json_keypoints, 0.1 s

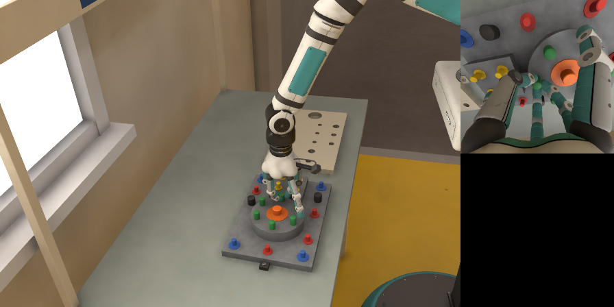R 560 121 74, 0 0 -100, 95 31 0, 10, tips 0 -12 146, 92 -30 144, 8 10 147, -9 12 146, -92 -30 144. Base. Camera 439 1168 942, 20 -80 -56, -98 -19 -8
{"arm": {"points": [560.2, 120.9, 194.5, 545.7, 116.6, 74.5, 574.4, 125.9, 74.4], "thumb": [0.0, -12.1, 145.8], "index": [92.0, -29.9, 143.7], "middle": [7.6, 10.0, 147.0], "ring": [-8.7, 11.8, 146.3], "little": [-92.0, -30.0, 143.6]}, "base": [0.0, 0.0, 0.000]}

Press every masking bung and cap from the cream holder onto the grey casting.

{"arm": {"points": [559.5, 120.9, 187.1, 549.9, 118.1, 67.1, 568.9, 124.3, 67.1], "thumb": [0.0, 7.5, 132.8], "index": [90.1, -29.3, 144.9], "middle": [-4.9, -5.6, 134.6], "ring": [2.8, -3.7, 134.7], "little": [-90.0, -29.4, 144.5]}}
